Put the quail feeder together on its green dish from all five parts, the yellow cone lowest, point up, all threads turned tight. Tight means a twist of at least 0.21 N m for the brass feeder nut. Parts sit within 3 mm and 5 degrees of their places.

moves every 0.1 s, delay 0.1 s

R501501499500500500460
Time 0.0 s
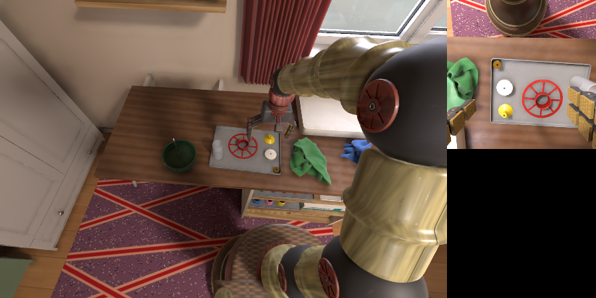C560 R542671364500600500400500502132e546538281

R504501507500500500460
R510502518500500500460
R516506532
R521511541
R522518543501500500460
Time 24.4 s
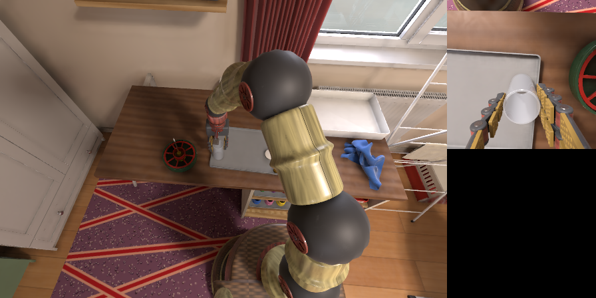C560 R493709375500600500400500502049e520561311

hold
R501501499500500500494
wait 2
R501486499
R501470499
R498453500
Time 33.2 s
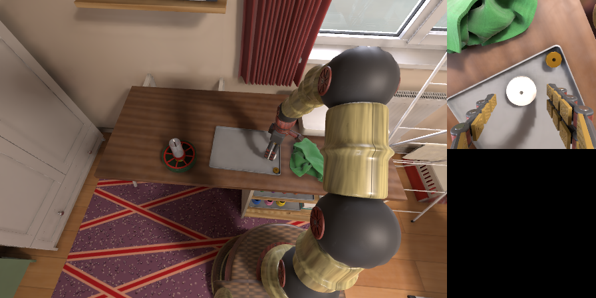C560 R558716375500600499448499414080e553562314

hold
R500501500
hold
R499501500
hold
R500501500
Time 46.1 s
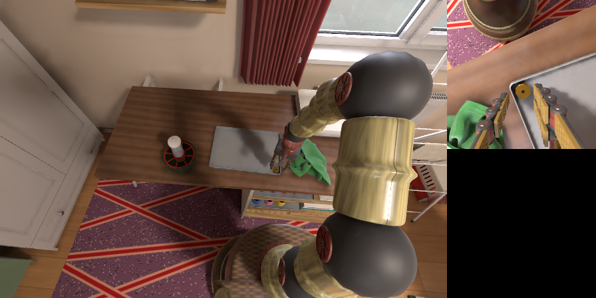C560 R563718355501600499410501543039e555558306

R496520502497506493500
R497512501499503497500
R497505500
R496501502
R495501503
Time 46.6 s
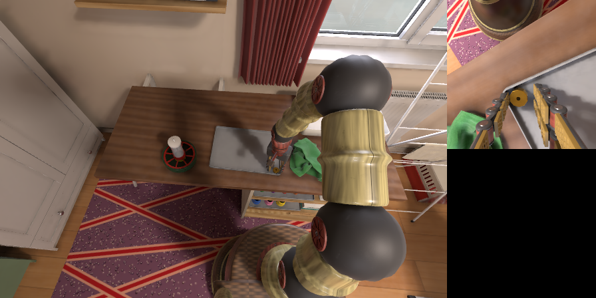C560 R561726355511599493415513551039e551564312

R494501504
R494501503
R494501503
R494501502
R496501502
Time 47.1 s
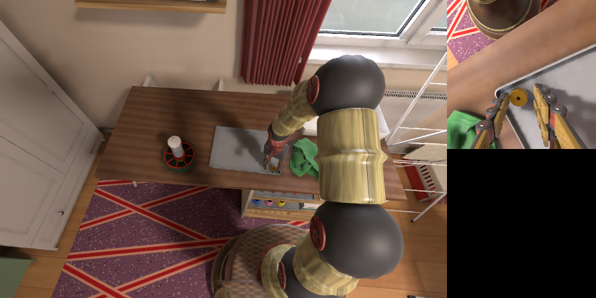C560 R558726357511599494415513551039e549565313

R498500501
hold
hold
hold
R502501498502497505500
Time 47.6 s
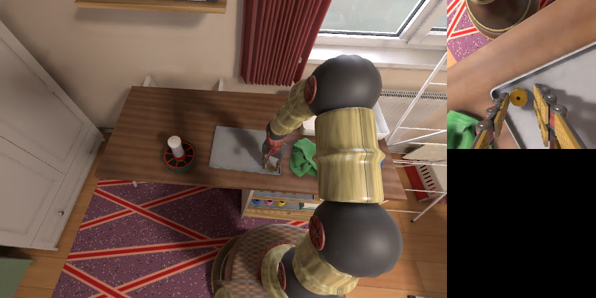C560 R556726358511599494415512551039e548565314

R504501497505495509500
R506503496505495509500
R505505497504497506476
R503506499
hold
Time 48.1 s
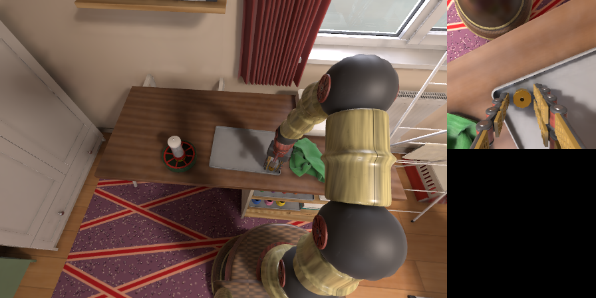C560 R558727357500600500411500546039e553564313

hold
hold
hold
hold
hold
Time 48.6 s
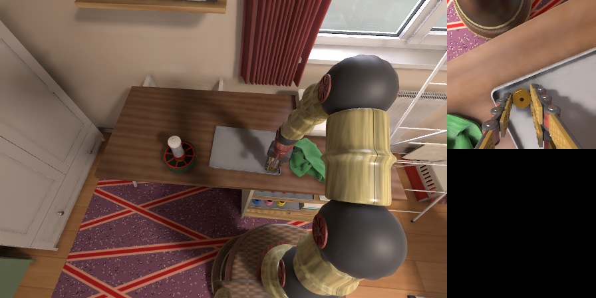C560 R558728357500600500411500546028e553564313

hold
hold
R498485499
R495469499
R487455501
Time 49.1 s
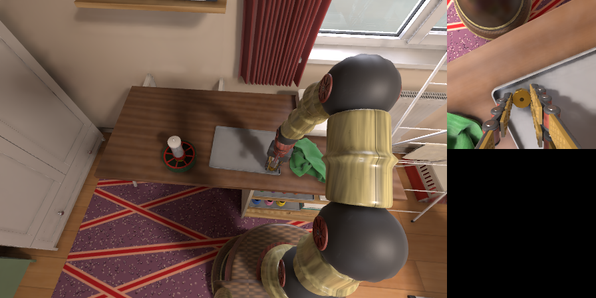C560 R557724357500600500411500546028e553563311

R479455501499496500500
R473461504499481500500
R471471504499465500500
R470478504500455500500
R469479504500453501500
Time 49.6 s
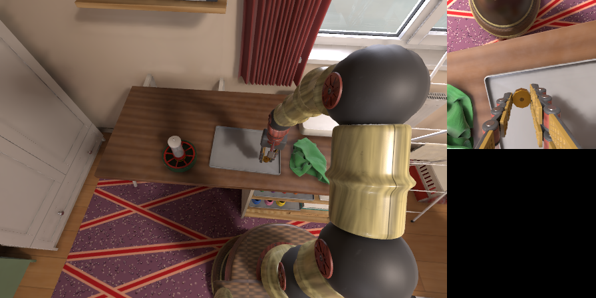C560 R546705359501600500401501516028e547551299

R468479504499453501500
R468479504500453501500
R468480504500453500500
R468480504500453500500
R467482504500453500500
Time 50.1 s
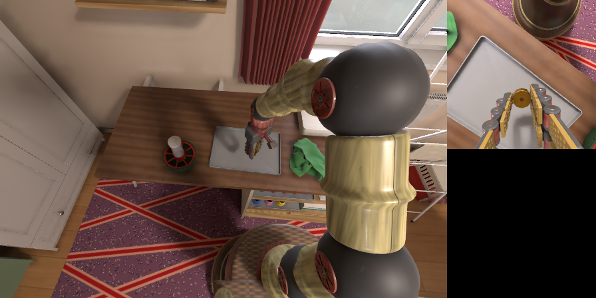C560 R530694361501600500421501439028e541547293

R467484504500453501500
R466485504500453501500
R466486504499453501500
R465488504499453500500
R464488505500453501500
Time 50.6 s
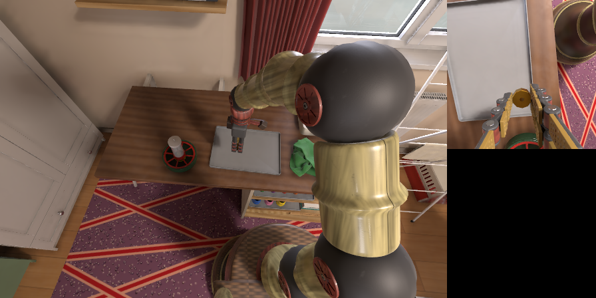C560 R512686364501600500490500400028e535545291

R464489505500453501500
R464491504500453501500
R464493504500454501500
R463493504500454501500
R463493505500453501500
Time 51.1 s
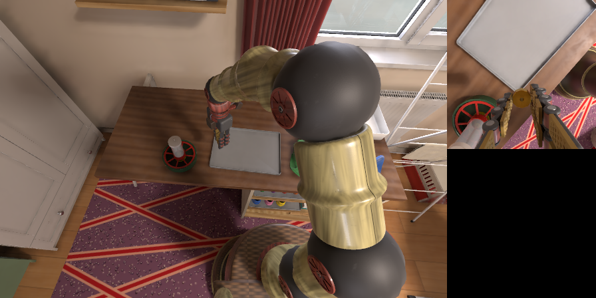C560 R492681367500600500571499430028e526546292

R463495504500453500500
R463495505501453501500
R463496504500453501500
R463497504500453501500
R463498504500455501500
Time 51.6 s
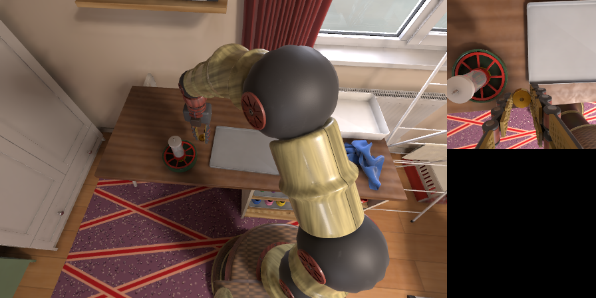C560 R473679369501600500600499504028e518550295

R461499505500461501500
R460498505500470501500
R464500504500483501500
R471500503
R484500501
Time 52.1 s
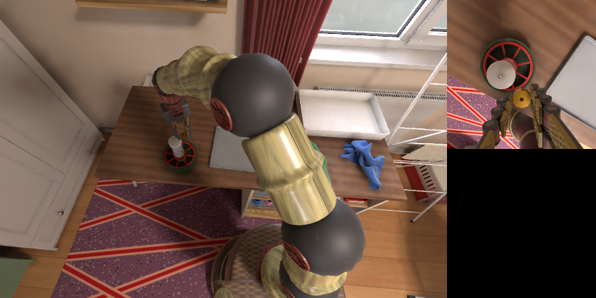C560 R455678372500600499589500546028e509555299

hold
R501500499
hold
hold
R491502500
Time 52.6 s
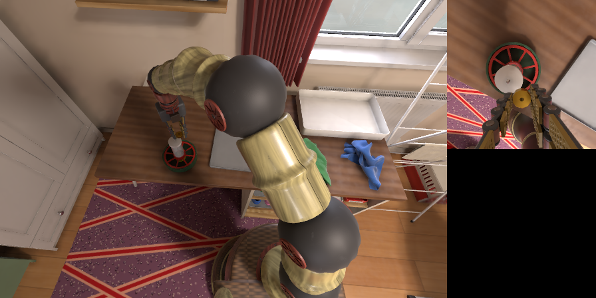C560 R453678372500600499589501546028e508555299

R482504501
R479508502
R485511501
R493511500
R499510499
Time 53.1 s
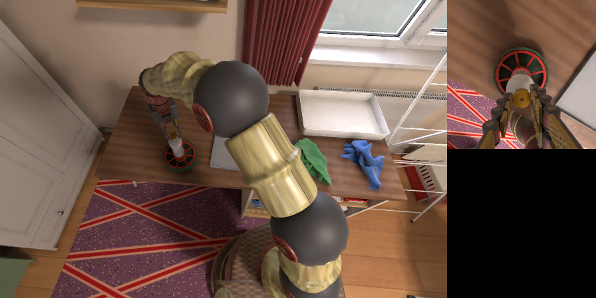C560 R445682373500600499589500546028e503559302

R502509499501500500500
R502509499
R501509498
R501509499
R501507499
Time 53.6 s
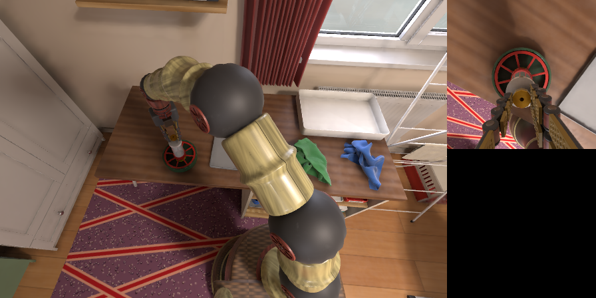C560 R445687373500600500589500546028e501561303

hold
hold
R501501500500523501500
R500501500500547501500
R500501500500560500500
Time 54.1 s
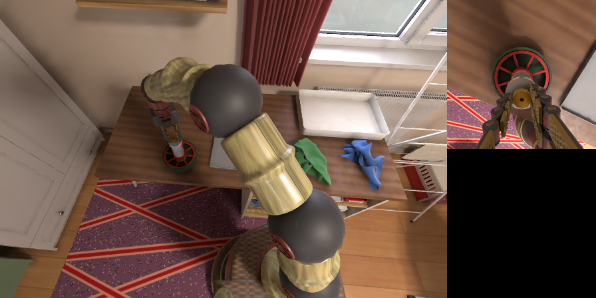C560 R445687373500600500596500529028e501562304

R500501500500561500500
R500501500500561500500
R500501500500561500500
R500501500501561500500
R501501500501562500500
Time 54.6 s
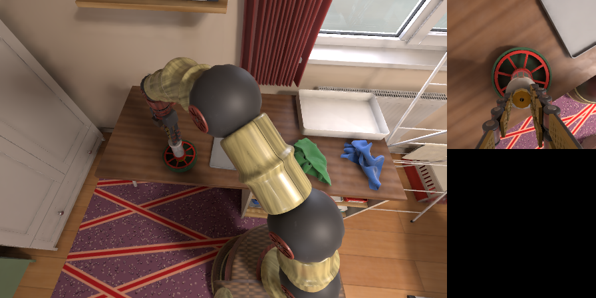C560 R445687373500600500573499432028e501562304

R501501500500562501500
R501501500500561501500
R501501500500561501500
R501501500500561500500
R501501500500562500500
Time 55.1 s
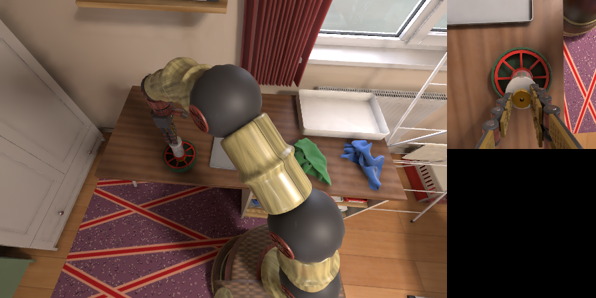C560 R445687374500600500478500403028e501562304

R501501500501562500500
R501501500501562500500
R501501500500561500500
R501501500500561500500
R501501500501561500500
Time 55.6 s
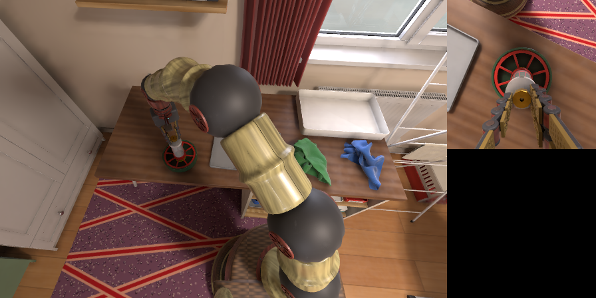C560 R445687374500600499402500481028e501562304

R501501500501561500500
R501501500501561500500
R501501499501562500500
R501501499501562500500
R501501499500562500500
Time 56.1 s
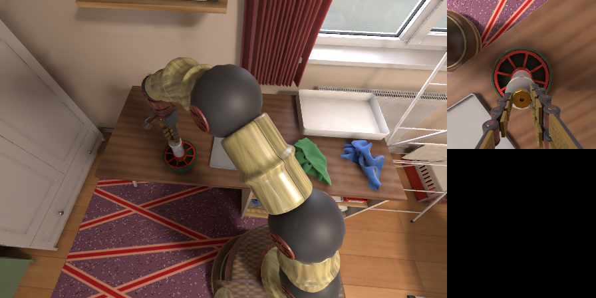C560 R445687374500600500427500568028e501562304

R501501499500561500500
R501501499500561500500
R501501499501561500500
R501501499501562500500
R501501499500558500510
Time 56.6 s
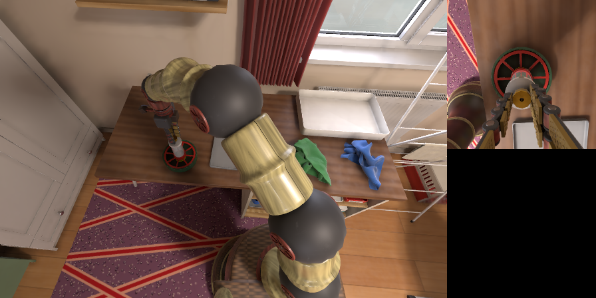C560 R445687373500600500523500597028e501562304

R501501500500538500500
hold
R501501500
hold
hold
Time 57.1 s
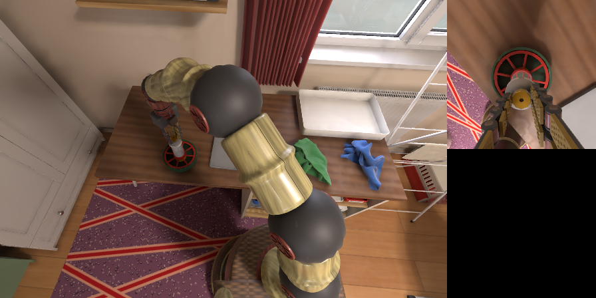C560 R445688373500600499562500578033e501562304

hold
hold
R501500498500497500500
R501500499500477500500
R501500499500455500500
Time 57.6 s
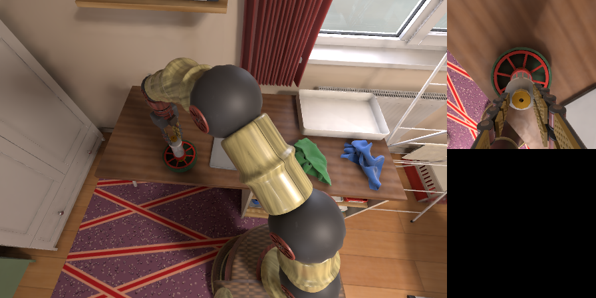C560 R445688373500600499553500585038e501562304

R501500499500442500500
R501500499500440500500
R501500499500440501500
R501500499500439501500
R501500499500439500500
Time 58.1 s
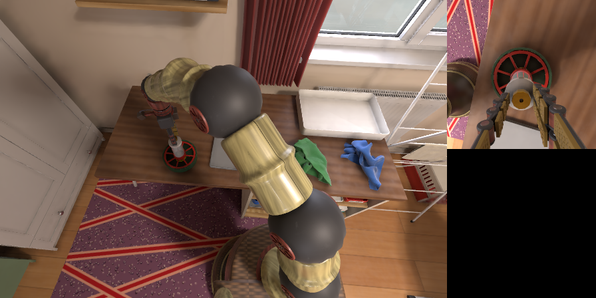C560 R445688373500600500456500590038e501562304

R501500499500439500500
R501500499500440500500
R501500499500440500500
R501500499500439500500
R501500499500439500500
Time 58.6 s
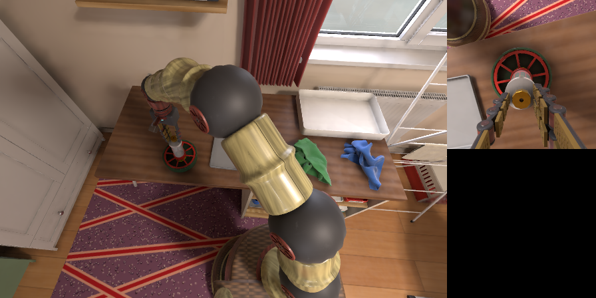C560 R445687373500600500401500517038e501562304

R501500499500439500500
R501500499500440500500
R501500499500440500500
R501500499500440500500
R501500499500439500500
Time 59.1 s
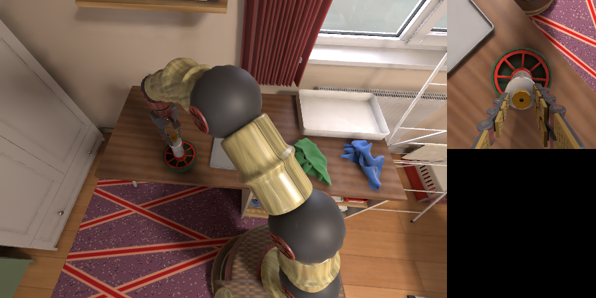C560 R445687373500600500436500423038e501562304

R501500499500439500500
R501500499500439500500
R501500499500440501500
R501500499500440501500
R501500499500439500500
